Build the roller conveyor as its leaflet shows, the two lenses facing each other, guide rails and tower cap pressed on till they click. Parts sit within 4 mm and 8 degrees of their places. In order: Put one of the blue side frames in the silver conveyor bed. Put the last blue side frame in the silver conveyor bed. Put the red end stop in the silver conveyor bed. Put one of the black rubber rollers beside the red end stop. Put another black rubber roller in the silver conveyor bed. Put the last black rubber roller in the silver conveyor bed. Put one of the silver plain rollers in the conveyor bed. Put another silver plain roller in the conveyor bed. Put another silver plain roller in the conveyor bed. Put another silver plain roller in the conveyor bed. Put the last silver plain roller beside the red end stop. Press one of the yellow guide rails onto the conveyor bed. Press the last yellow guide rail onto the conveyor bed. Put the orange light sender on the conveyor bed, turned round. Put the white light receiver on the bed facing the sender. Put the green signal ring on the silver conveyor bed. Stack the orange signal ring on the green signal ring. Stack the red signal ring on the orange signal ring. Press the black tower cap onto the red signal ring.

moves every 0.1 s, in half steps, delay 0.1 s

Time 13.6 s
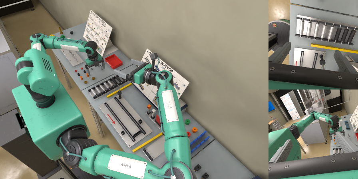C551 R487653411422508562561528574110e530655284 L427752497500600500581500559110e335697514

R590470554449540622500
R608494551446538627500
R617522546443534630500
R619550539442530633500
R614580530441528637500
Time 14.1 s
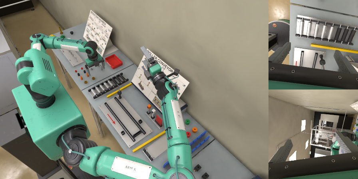C551 R513651425460476589500597526110e533666283 L427752497500600500581500559110e335697514

R601608519441526637500
R585632507439524640500
R567652496439524640500
R560658483438528621500
R565646471440530583500e501530496
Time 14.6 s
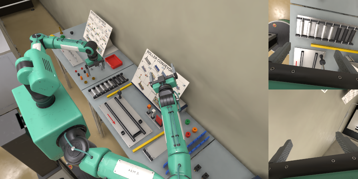C551 R537688428499512599404526496110e535680280 L427752497500600500581500559110e335697514

R572624459443532549500e500528494
R575612448445532534500e501528496
R573602436446534530500e501520502
R565596428448534529500e501516502
R556590420448534529500e501522498
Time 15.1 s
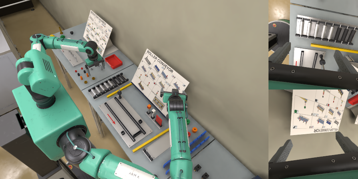C551 R556718414513559580403493521110e534686278 L427752497500600500581500559110e335698514

R547578414451532526500e501520498
R539572410453532526500e500514500
R530564408457532525500e502518501
R525554410458530522500e500520500
R519544412460528520500e502512499
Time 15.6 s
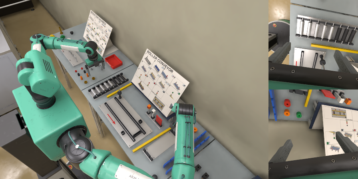C551 R565734394514586549414486550110e534690277 L427751497500600500581500559110e335698514

R512538416464528518500e501514502 Le504508501
R507528421467526517500e501510502
R505524428471522514500e501510504
R503520435472520512500e501512502
R500514442476518511500e501514504
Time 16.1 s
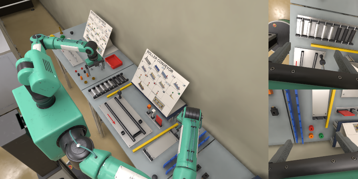C551 R568743373507598519430492571110e533693275 L427752497500600500581500559110e335698514

R498510449478516510500
R498506457482512509500
R497502468487510506500
R497502476491508505500
R496500485492504502500
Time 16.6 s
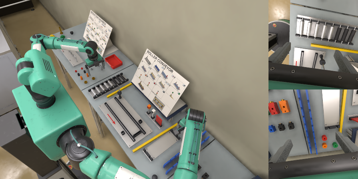C551 R568746362501600502440499580110e533695275 L427752497500600500581500559110e335698514

R498500492
hold
hold
R498498499
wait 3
R495496497
hold
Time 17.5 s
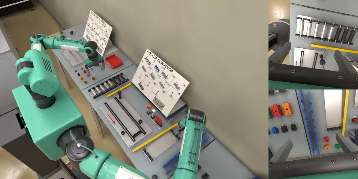C551 R568746361500600500441500580110e533695275 L427752497500600500581500559110e335698514

hold
hold
R508502506500500500460
R521508515500500500460
R537522527500500500460
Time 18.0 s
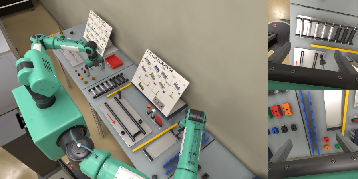C551 R569746362500600500440500580097e534695276 L427752497500600500581500559110e335698514

R550536536500500500460
R547548535502500499467
R534552524
R516546512
R505534503
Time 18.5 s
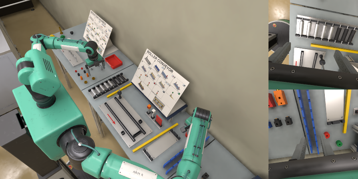C551 R579756369499600500441500580036e537699285 L427752497500600500581500559110e335698514

R500518500
hold
R498498501500500500500
hold
R498500499
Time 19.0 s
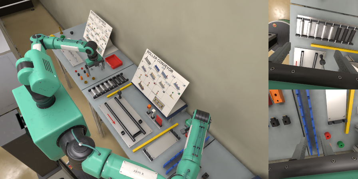C551 R580761370500600500441500580036e537701286 L427752497500600500581500559110e335698514

R497512497
R499530496
R499562498
R499590498500502500500
R498606499
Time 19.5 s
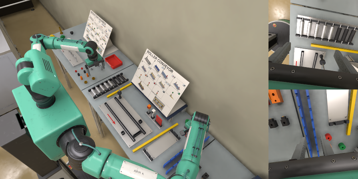C551 R580770370500600500441500580036e537705288 L427752497500600500581500559110e335698514

R498604499
R498590499e502530520
R497572497
R498554499
R496544499
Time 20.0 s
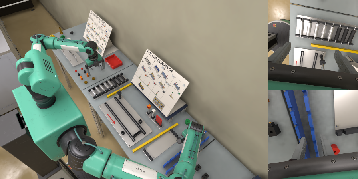C551 R580794370499600500441500581036e537713291 L427752497500600500581500559110e335698514

R500532500
R499524498
R499512498
R498504499
hold
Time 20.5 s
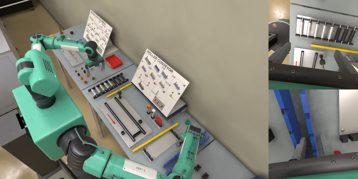C551 R580801370500600500441500581036e537716292 L427752497500600500581500559110e335698514

R498498499500500500464
hold
hold
hold
hold
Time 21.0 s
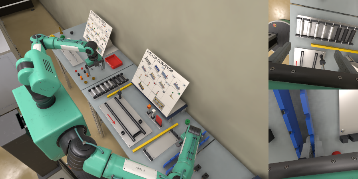C551 R580801370500600500441500581008e537716292 L427752497500600500581500559110e335698514

R498498501
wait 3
R498484499
R498468499
R495450497
R482438497
R452432493
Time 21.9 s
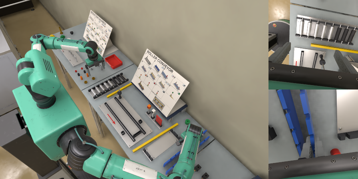C551 R579794370500600500441500581008e536713289 L427752497500600500581500559110e335698514

R421434491500498500500e491472459
R398438493500490500500e488472456
R385440497500478500500e491472467
R377446505501462502500
R373452515499450502500
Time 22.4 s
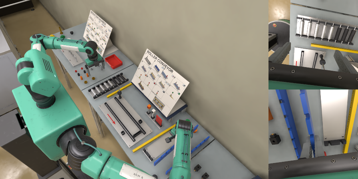C551 R557778368501600500433500574008e534705279 L427752497500600500581500559110e335698514

R375460527499444502500
R376466539500442500500
R377476551500442500500
R382484560501442502500
R386494569501442502500e528514600
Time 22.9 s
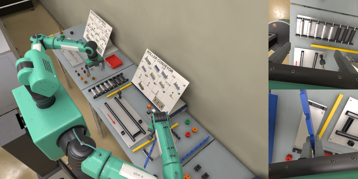C551 R528770376501600500407501538008e536706284 L427752497500600500581500559110e335698514

R390502574500442500500e527516617
R394510580500442500500e520522631
R397516583501442502500e512528632
R401520584501444502500e502530634
R403524583500444500500e491530640
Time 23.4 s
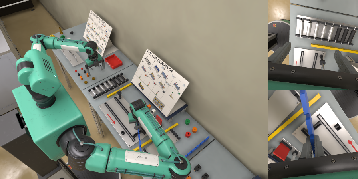C551 R497773398500600499402500481008e541713320 L427752497500600500581500559110e335698514

R404530581500446500500e480530636
R406534578502450499500e473528626
R412536572502462501500e465530614
R424536561502478501500e464530593
R447530540
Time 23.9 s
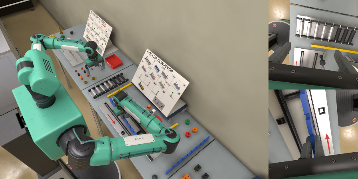C551 R476781417500600499417500444008e536719347 L427752497500600500581500559110e335698514

R470522521502498499500
R489512505
hold
hold
R499496498
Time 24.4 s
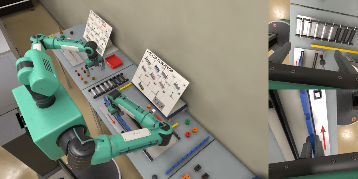C551 R468786423500600500419500441008e531723356 L427752497500600500581500559110e335698514

R499498498
R498508501
R499518502
R501528502500502500500
R500534500
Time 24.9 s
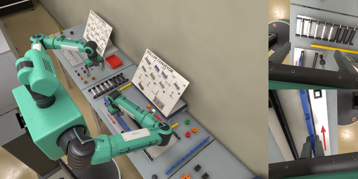C551 R468789424500600500419500441008e530725357 L427752497500600500581500559110e335698514

R499532496
R499524496
R499520496
R499520496
R499518498
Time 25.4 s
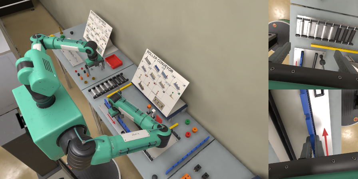C551 R468796424500600500419500441008e529728356 L427752497500600500581500559110e335698514

R498516501
R496510501
hold
hold
R498504501502500501500
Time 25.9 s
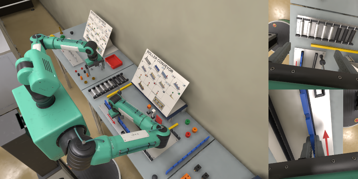C551 R468799424501600499419500442008e529730356 L427752497500600500581500559110e335698514

R498506501502500501514
hold
hold
hold
R500494494
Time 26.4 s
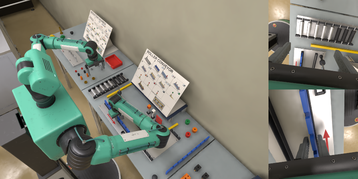C551 R468800425501600500419500441022e528730356 L427752498500600500581500559110e335698514

R500484494
R499468498
R501446498
R509430493
R533428478500506500500
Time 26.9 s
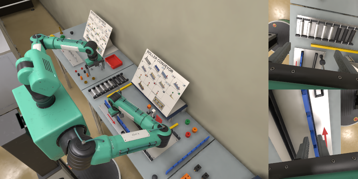C551 R468792424501600500419501441022e530727356 L427752497500600500581500559110e335698514

R560432462500516500514e536452444
R587440447500528500500
R602448440500540500500
R611454436500548500500
R608460434500550500500
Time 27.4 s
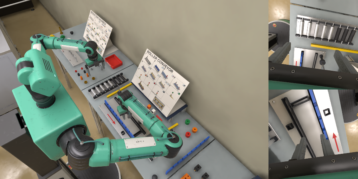C551 R488776413501600500408501462036e539716339 L427752497500600500581500559110e335698514

R612462433500550500500
R610466434500550500500e507464390
R614468433499552498500
R612472433499552498500
R614472433500552500500
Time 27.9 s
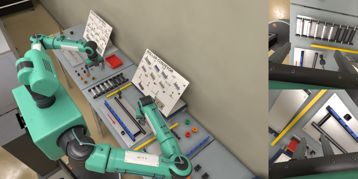C551 R520766395501600500401501511036e541707304 L427752497500600500581500559110e335698514

R612474433500550500500
R614476433500550500500
R612476433500550500500e483480440
R614478433500552500500e485476448
R614480433499552498500
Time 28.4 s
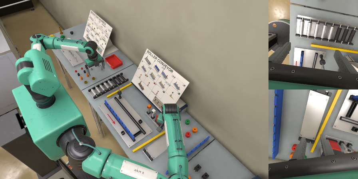C551 R547761380500600501414500550036e538703288 L427752497500600500581500559110e335697514

R614486433499550498500
R612486433499546498500
R605496437500536500500
R591504446500524500500
R561514464
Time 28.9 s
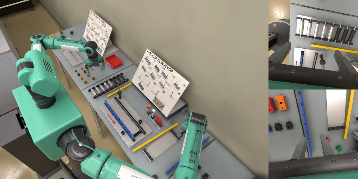C551 R578758362500600501441499581036e534700279 L427752497500600500581500559110e335698514

R534518480499504498500
R512512492
hold
hold
hold
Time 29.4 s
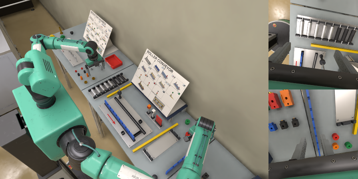C551 R583761359500600500442500582036e534701279 L427752497500600500581500559110e335698514

R498514499
R496532501e502504506
R496564501
R498588501500498500500
R498606499
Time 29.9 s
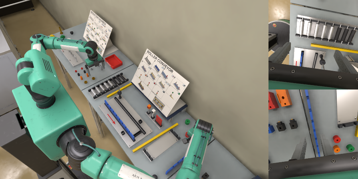C551 R582773360500600500442500581036e534704280 L427752497500600500581500559110e335698514

R498602501499498498500
R498588499
R496572499e503524520
R498552499
R498542501
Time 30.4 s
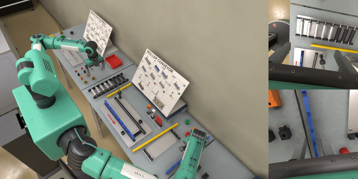C551 R582795360501600500441501581036e535712284 L427752497500600500581500559110e335698514

R498534501
R498524499
R497512497
R498502499
hold
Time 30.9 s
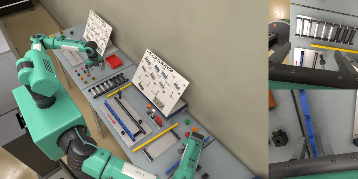C551 R582801360501600500441501581036e535714285 L427752497500600500581500559110e335698514

R500498500500500500464
hold
hold
hold
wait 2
R498484499
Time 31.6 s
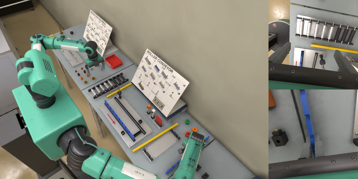C551 R582801360501600500441501581008e535714286 L427752497500600500581500559110e335698514

R498466499
R494438500
R485420498500496500500
R465410501500484500500
R439414505500472500500e494464471
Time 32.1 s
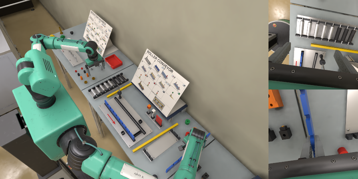C551 R580788360501600500439501579008e534711282 L427752497500600500581500559110e335698514

R410422513500456500500
R389434521500446500500
R379450534499438502500
R375464543499438502500
R374476556499436502500e515502533
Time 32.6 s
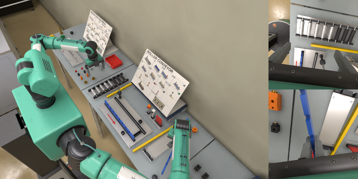C551 R552771366501600500409501541008e533704276 L427752497500600500581500559110e335698514

R377484564500438500500e522504550
R381494571500438500500e528510569
R385500578500438500500e530516585
R393506586499438502500
R399510591499438502500
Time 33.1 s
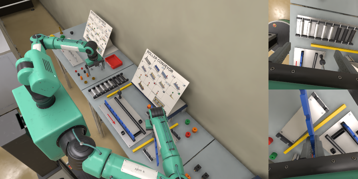C551 R525769383502600500400502492008e538705289 L427752497500600500581500559110e335698514

R404516595500438500500
R411520598502442499500e510524632
R417524602501454502500e500526639
R422526607500466500500e490526642
R427532610e480528636
